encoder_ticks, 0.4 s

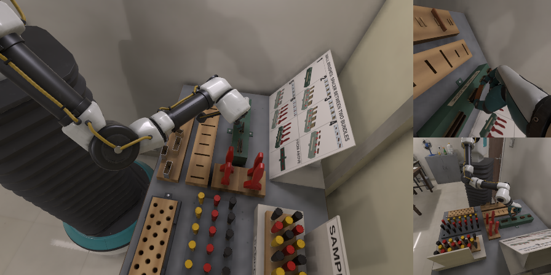R joints 7 36 84 56 -55 -66, 486 -429 72, 27 -24 -93, 66 75 0, 25, tips 15 19 124, 15 73 125, 6 45 63, -10 42 56, -22 42 51. Torso joints 450. Base. Camera 14 -706 704, 43 39 -81, 70 -71 3
2130,2453,3005,2689,1418,1302,25,15,19,124,15,73,125,6,45,63,-10,42,56,-22,42,51,450,0,0,2048

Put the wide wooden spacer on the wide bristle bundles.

2139,2410,2996,2531,1464,1481,9,16,41,119,18,52,120,6,45,63,-11,42,57,-22,42,51,450,0,0,2048
